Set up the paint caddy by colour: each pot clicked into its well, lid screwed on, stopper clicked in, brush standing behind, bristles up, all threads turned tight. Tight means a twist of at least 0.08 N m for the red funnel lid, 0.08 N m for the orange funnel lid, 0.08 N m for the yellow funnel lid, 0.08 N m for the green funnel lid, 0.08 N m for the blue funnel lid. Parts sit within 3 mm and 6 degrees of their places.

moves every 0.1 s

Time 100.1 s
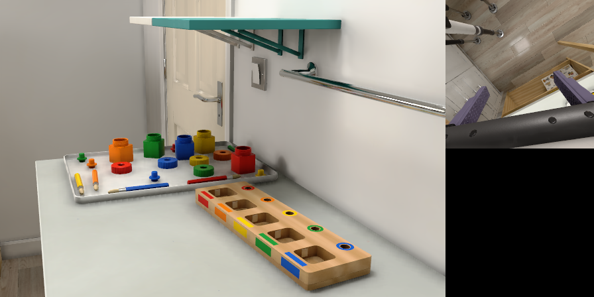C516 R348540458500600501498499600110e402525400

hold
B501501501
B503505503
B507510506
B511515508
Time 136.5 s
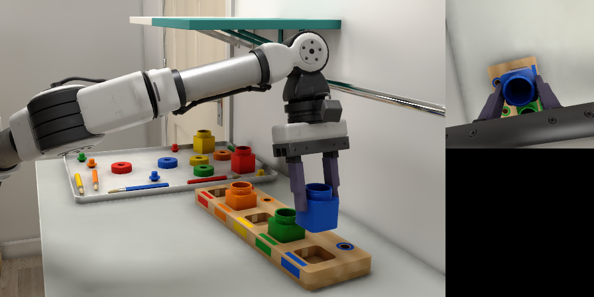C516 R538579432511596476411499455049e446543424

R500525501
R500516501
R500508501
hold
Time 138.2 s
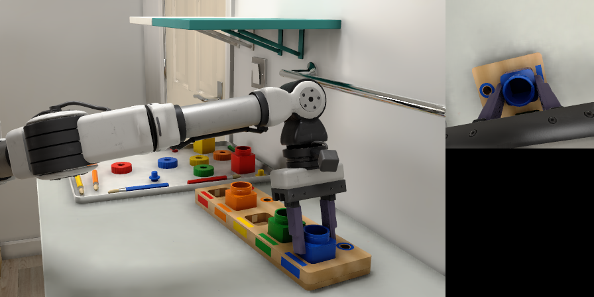C516 R538594432512597477411500454049e446550419

R501521498
hold
hold
R500511499
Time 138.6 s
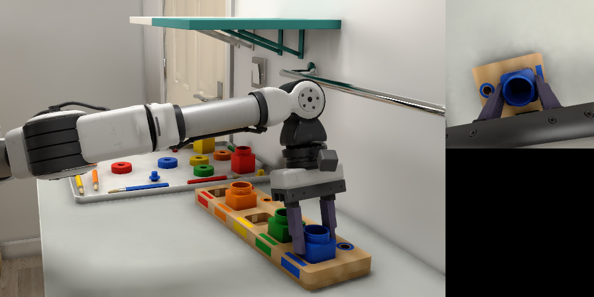C516 R538594432512596477411501454049e446550419

R500501500
R500498500
R500497500
R500496500
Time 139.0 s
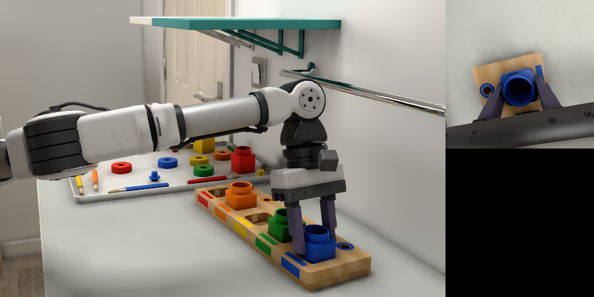C516 R538594432512597477411500454049e445549419

hold
hold
R499497500
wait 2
R499499500
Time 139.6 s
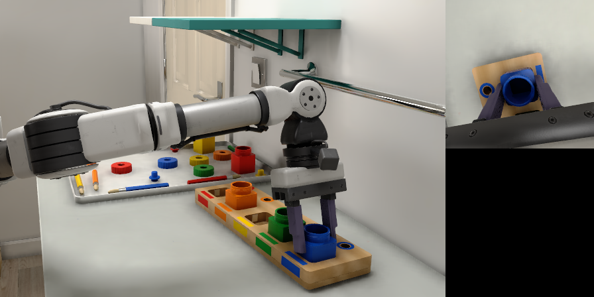C516 R538594432512596476411500454049e445549419

R499500500501500501515
hold
R500500500
hold
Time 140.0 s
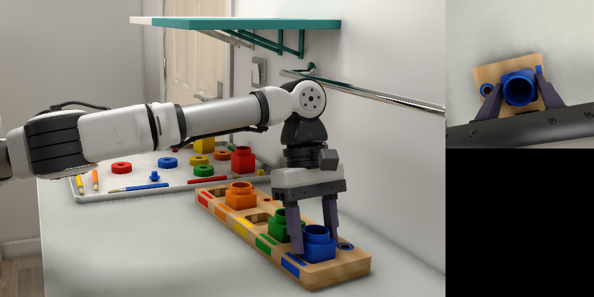C516 R538594432512597477411500454063e446549419

R500501501
hold
hold
hold
R500494500
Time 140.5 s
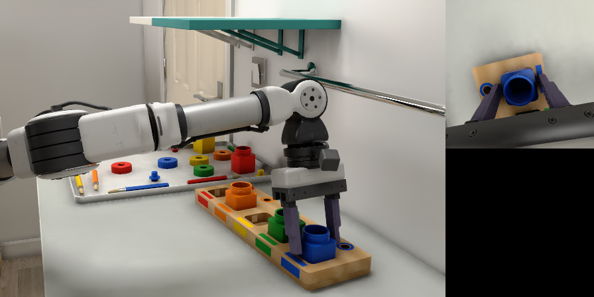C516 R538594432511597477411500454064e446549419

R499487501
R497478504500499500500
R494475509500498500500
R487479522501495500500
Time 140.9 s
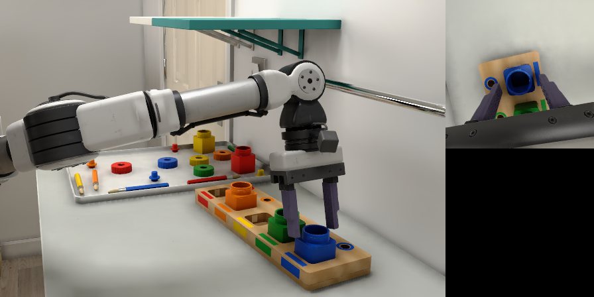C516 R537586434512597478412500453064e445545421

R479488536502492501503
R473496546502489501500
R471501552502487501500e492499493
R470502556503485501500
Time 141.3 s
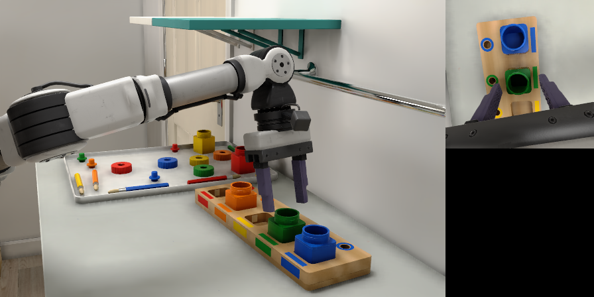C516 R527583452514597482420501440067e441543418

R471502557503483501500
R472502557503482500500
R472502558503481500500
R473502558503481500500
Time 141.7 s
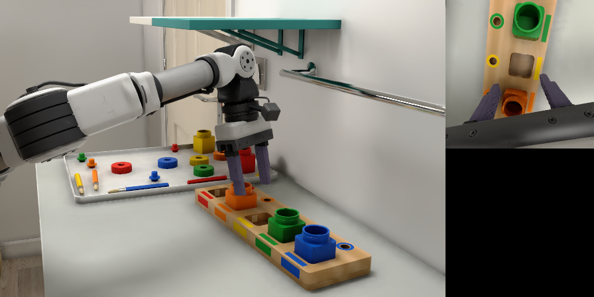C516 R514583476518598489438503422067e441542419

R475501559503481499504
R477501559502481499500
R478501559502481498500
R479500560502481498500e518503521
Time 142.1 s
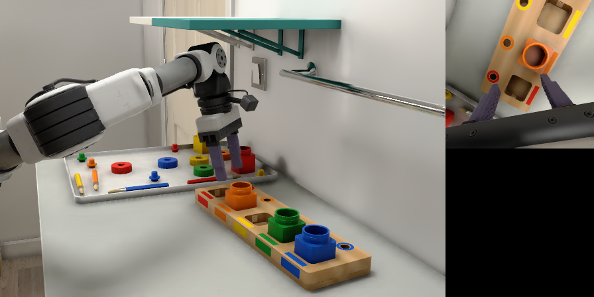C516 R504584501523597498462507408071e446542425

R480500560502481498500
R482500560501481497500
R483500561501481496500e521502533
R485500561501481496500e526514538
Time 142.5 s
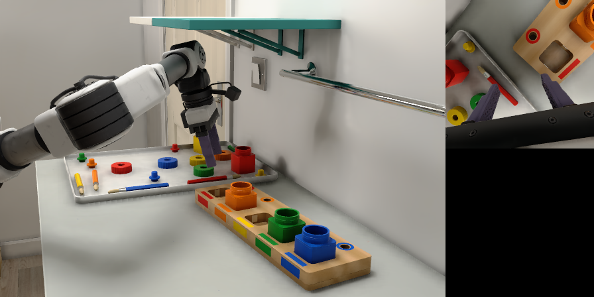C516 R496584526526596506489509401071e455542437

R487500562501482496500e524514541
R488500562501482495500e519507544
R489499562500482494500
R491499562500482494500
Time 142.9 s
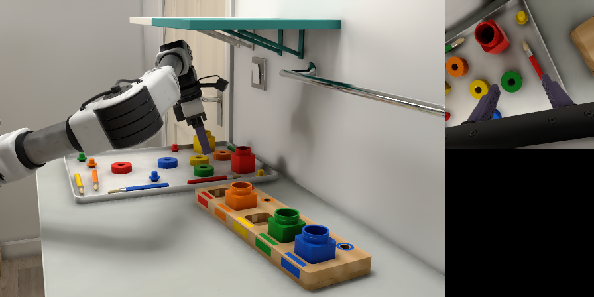C516 R490584552530594514517509402071e463546456

R493499562500482494500
R495500562500482494500
R496499563500482493500
R498499563500484493500
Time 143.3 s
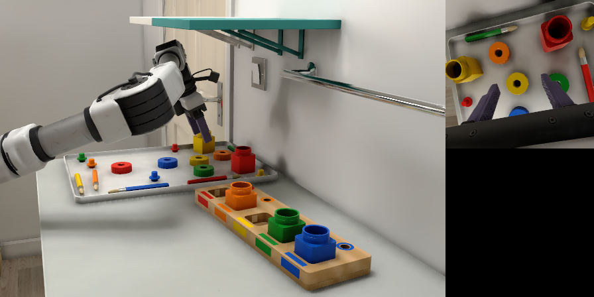C516 R487583579534592521542506410071e466545477

R500499563500486493500
R501499561500488494500
R502500556501490495500
R503500541501493497500
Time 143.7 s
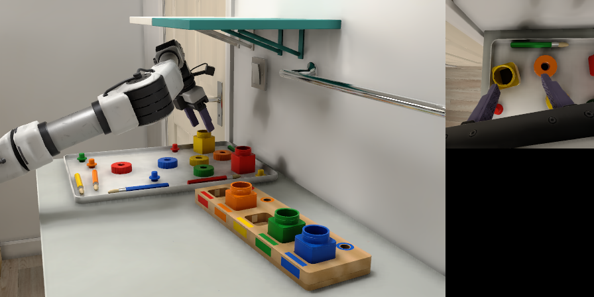C516 R487583605536589527558501419071e463547499

R503500526500496498500
R503500512500498498500
R501500504
hold
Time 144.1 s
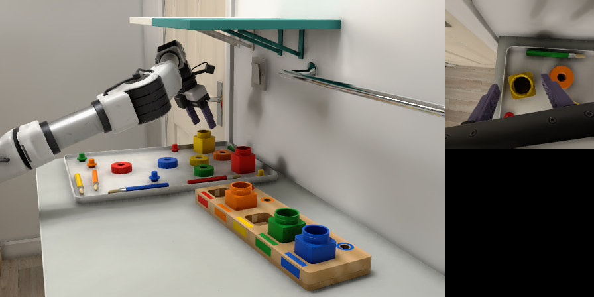C516 R487584612537588528562499421071e461547506

hold
R500503500
R500508500
R501515500501500501500
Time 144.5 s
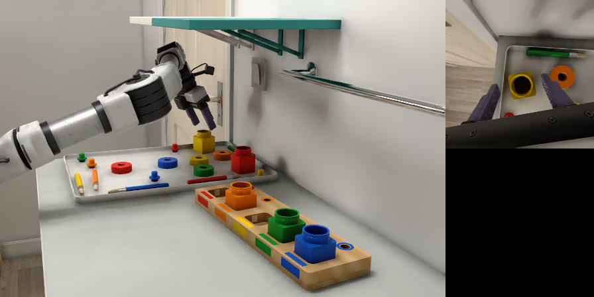C516 R487585612537588529562500421071e461548505

R501519500
R500521499
R500519499
R500514500
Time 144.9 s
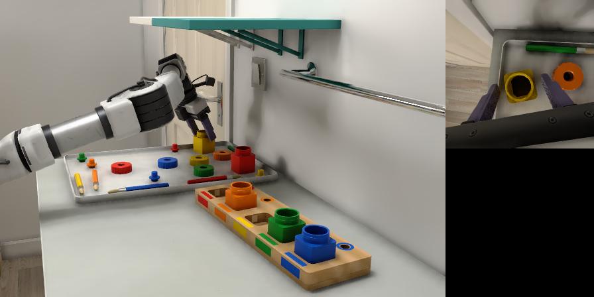C516 R487593612537588530562501421071e463552504

R500509500
R500504500
hold
hold
R500500500500500500471
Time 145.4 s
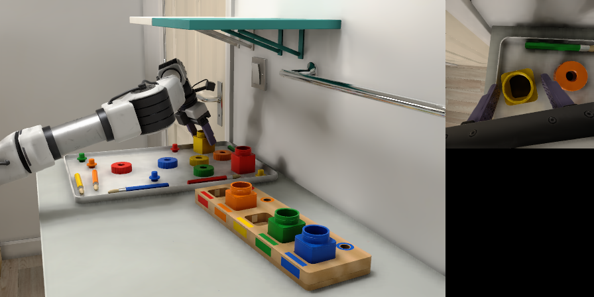C516 R487595612537588530562501421071e463553504

hold
hold
hold
hold
hold
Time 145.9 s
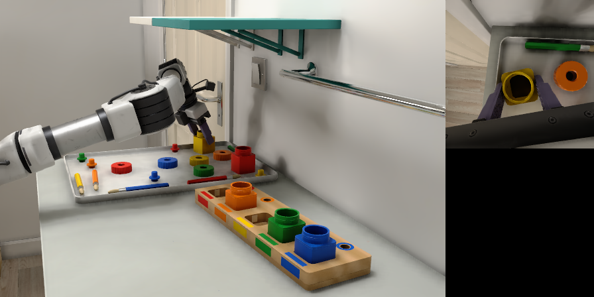C516 R487595612537588530562501421049e463553504

hold
hold
R500500500500500500491
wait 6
R500493500
R500486500
R500477500
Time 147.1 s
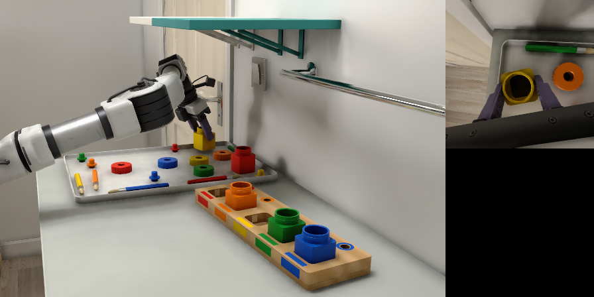C516 R487592612537588530562501421049e463551504

R499473500
R500477500
R500487497
R499496487
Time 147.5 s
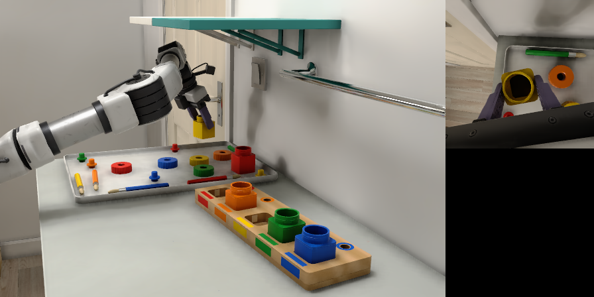C516 R487584611537588529562501421049e461548505

R498499473
R496501456
R493503443
R491503436499500501500e507500438
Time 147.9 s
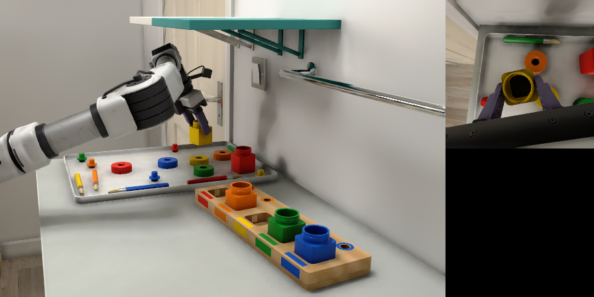C516 R485584591537588530562501421049e465546487

R489502434
R487502435498499501500
R486502435498496502500
R487501435497491502500
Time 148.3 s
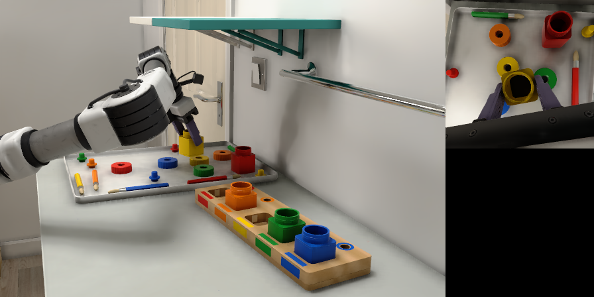C516 R481584564535589530565500424049e465546460

R487500435496485503500
R488499435495481503500e483522438
R489498435496479504500
R493497436496476504500
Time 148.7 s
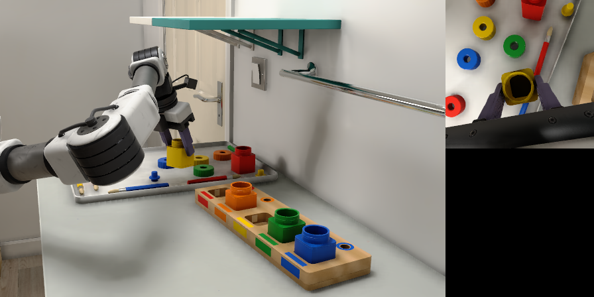C516 R476584536524591533583499444049e457555434

R498496436497473503500
R503494436498471503500
R508493437499470503500
R516492440501470503500
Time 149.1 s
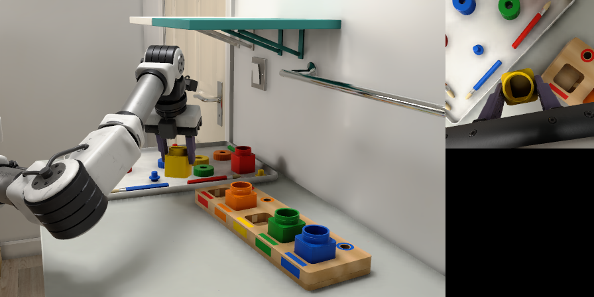C516 R479581509506593537598500483049e447568415

R523492443502470502500e482511481
R531491446503470502500e481485484
R537489449505471501500e485468491
R543488453505475500500e494467501
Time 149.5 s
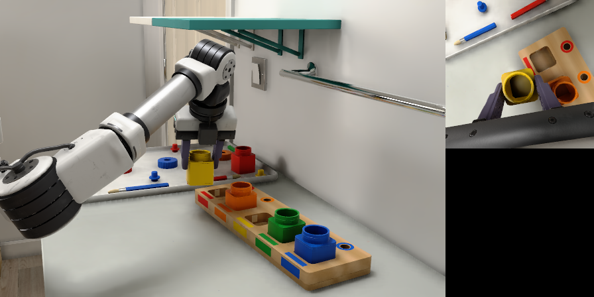C516 R492577487487591540597503525049e440565409

R547489457505480500500e503466511
R551489463504486499500e514471521
R552490468503491499500e520477528
R544500476501494499500e520485527
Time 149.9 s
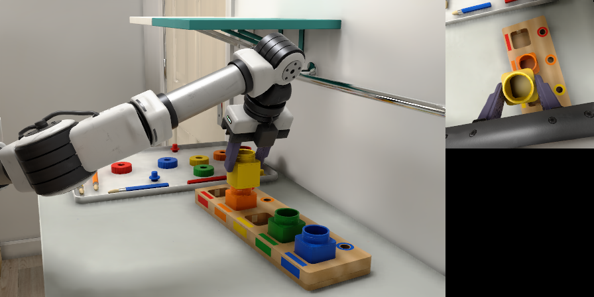C516 R513573472478588542590501543049e444553416

R532511483500496499500e517496520
R518522491
R507529497
R501526501
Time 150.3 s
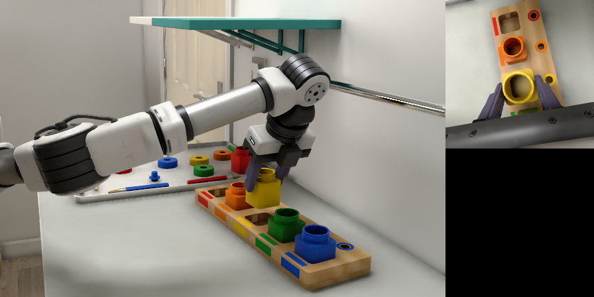C516 R519583469478588542589501546049e449555421

R500517501
R500508501
R500503500
hold
hold
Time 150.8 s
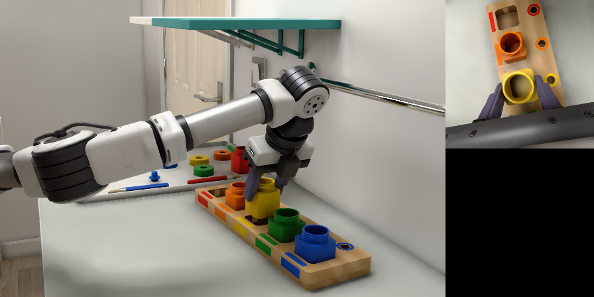C516 R519586469478588542589501546049e448557419

hold
R500500499500499500500
R500501499
R500503499
R499504499
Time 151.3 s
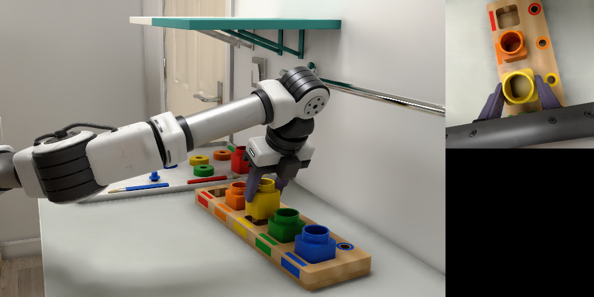C516 R519586469478588541589501546049e448558419

R499505499
R499509499500499500500
R500513499
R500515500
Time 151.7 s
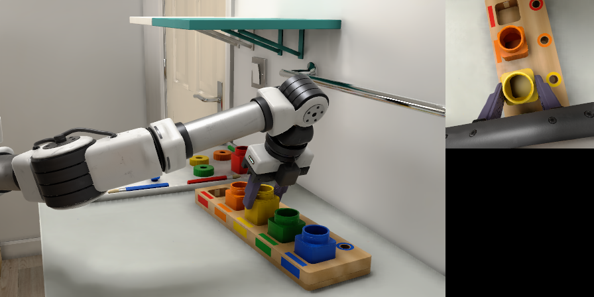C516 R519590469477588541588501547049e448560418

R499516501
R499516502
R498515502
R498518503
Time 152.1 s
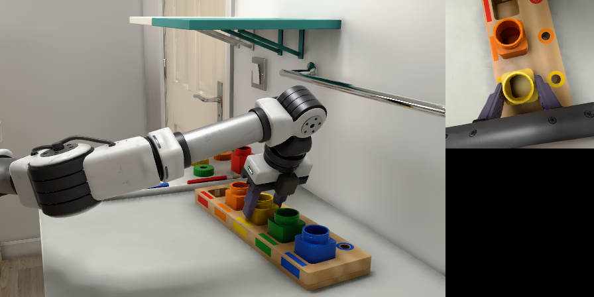C516 R519594469479588542588499547049e448562417

R498520503
hold
R497520503
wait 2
R498510502
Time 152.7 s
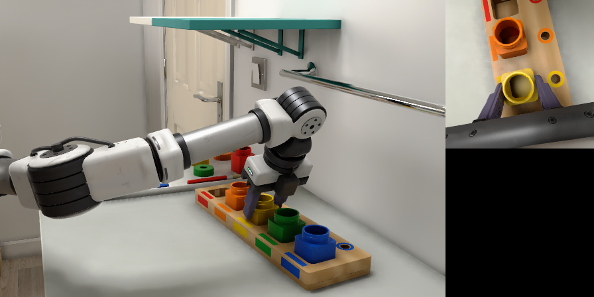C516 R519594469479588542588499547049e448562417

R499502500
R499498500
R499497500
hold
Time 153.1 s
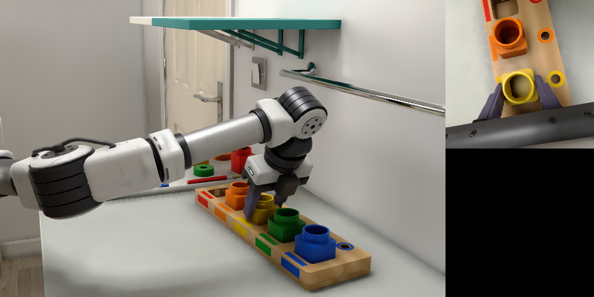C516 R519594469479588542588499547049e447562417

R499497500
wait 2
R499499500
R499500500500500501515
hold
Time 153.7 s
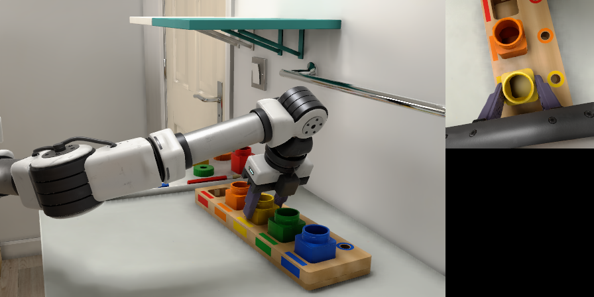C516 R519594469478588542589500547049e448562417

hold
hold
hold
hold
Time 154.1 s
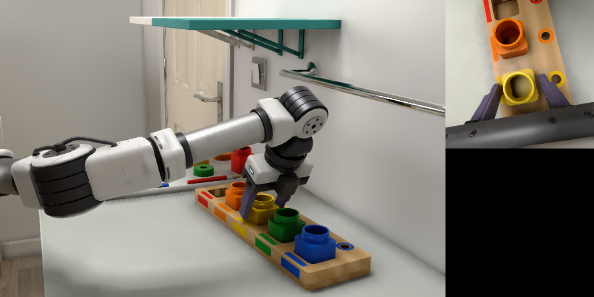C516 R519594469477588542588501547064e448562417

hold
R500495500
R500488501
R497480507499501500500
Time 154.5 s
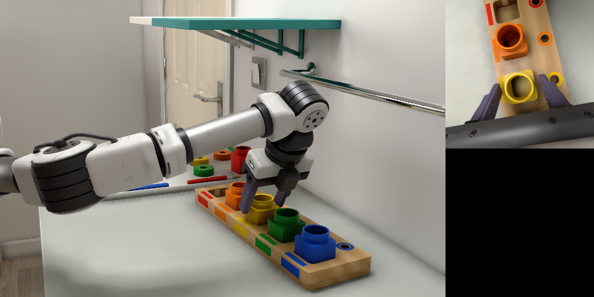C516 R519590469477588542589501546064e448561418

R494477516499503500503
R489480531497508500500
R485486543496513500505e494481500
R484491551494519500500
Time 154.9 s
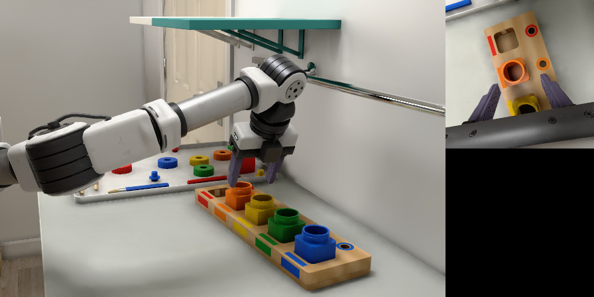C516 R514583483483590540594502534069e447554419

R485495554494525500500
R487499557494528499500
R489501558495529499503e505485513
R492502559496530499500e513497517
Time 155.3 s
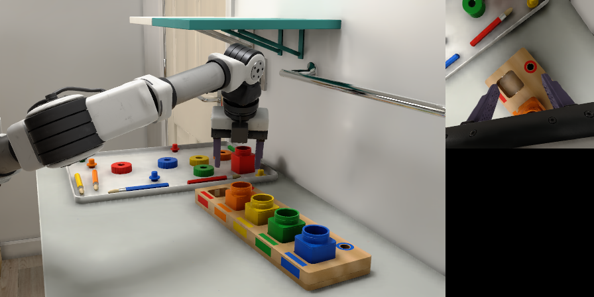C516 R508582507500594535600502493072e446545422

R495502558498530498500e517498523
R498502558499530497500e520499529
R500501559500530497500e523502535
R504500560502530496500e524502541
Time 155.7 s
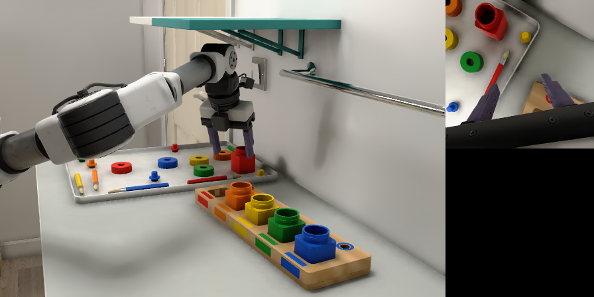C516 R508582532518594530587499452072e454545434

R508499559503530496500e522500545
R511496557504530495500e520498550
R513495555505529495500e518501552
R513498547505525495500e512499547
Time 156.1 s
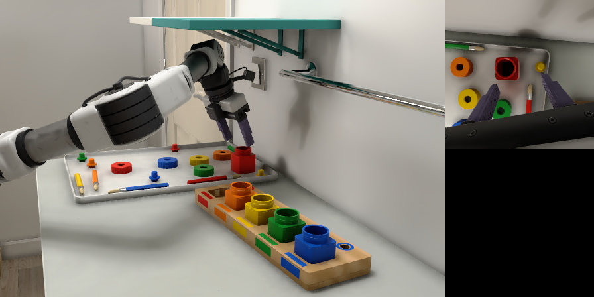C516 R512581557535590524560498420072e463545455

R512503537505519496500e507499537
R508506521503512497500
R504507509502506499500
R502505502
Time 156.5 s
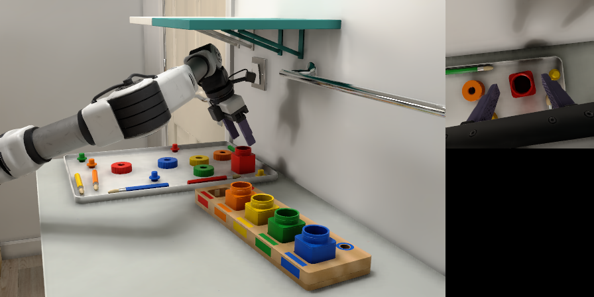C516 R514583565541588522547500412072e465545466

hold
hold
R500500499
hold
hold
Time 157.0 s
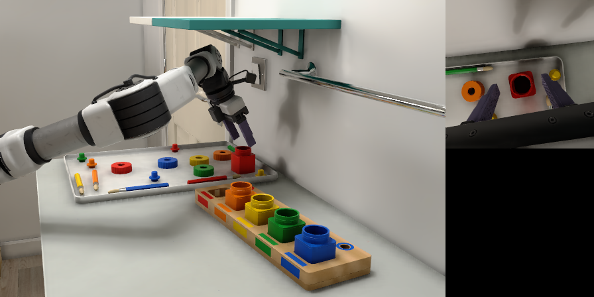C516 R515584565541588522547500412072e465545466

R500504500
R501508500
R501514499
R501518499500501500500
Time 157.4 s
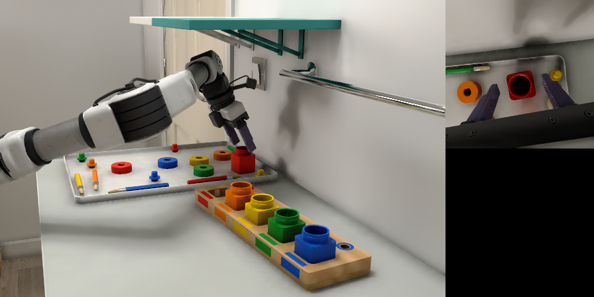C516 R515588564541588522547500412072e465547465

R500520500
R500519500
R500514500
R500508500
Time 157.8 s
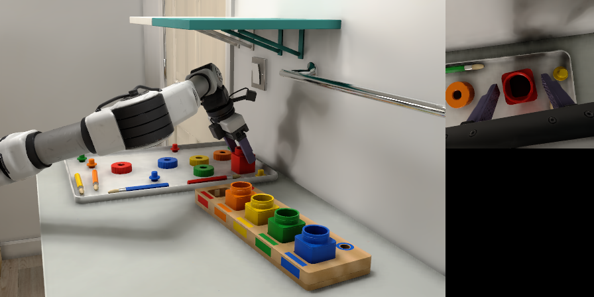C516 R515595565542588522546500411072e466550465

R500504500
hold
hold
R500500500500500500470
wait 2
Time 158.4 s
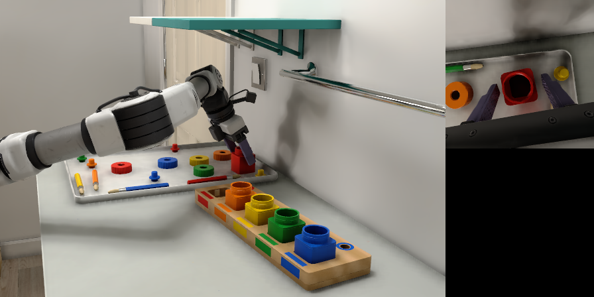C516 R515595565542588522546500411071e466550465

hold
hold
hold
hold
R500500500500500500491
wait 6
R500494500
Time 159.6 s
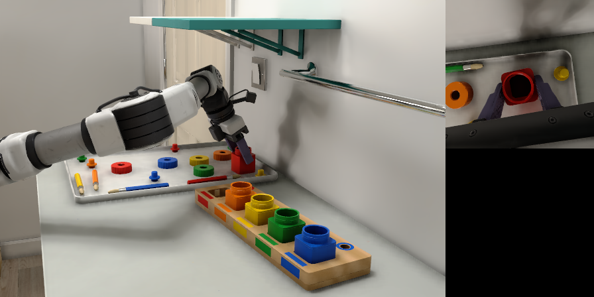C516 R515595565542588522546500411049e466550465

R500488498
R498481490
R495477480
R492479466
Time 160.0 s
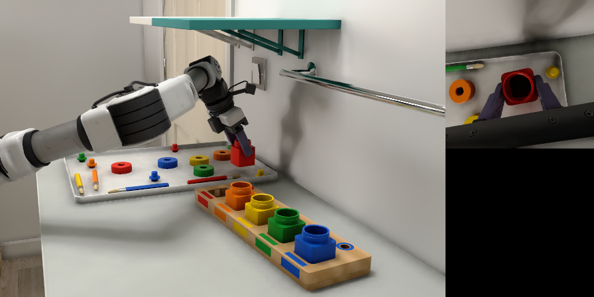C516 R514588560542588522546500411049e465547461

R489484454
R488489447
R487492444
R487494443
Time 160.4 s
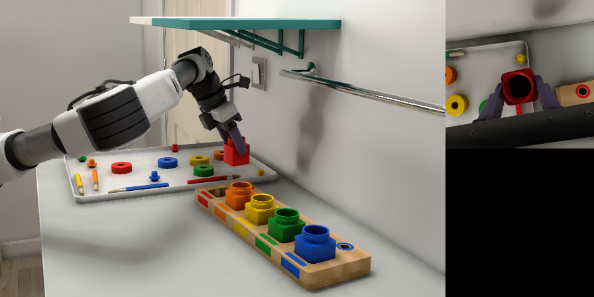C516 R509583539542588522546500411049e458545441

R487496443
R486499444
R487501445
R489505452e473515462
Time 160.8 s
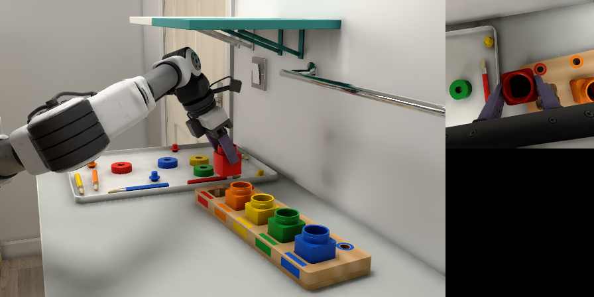C516 R504581515543588522546500411049e445547420

R491509461
R494511476500500501500
R497510489
R499506497
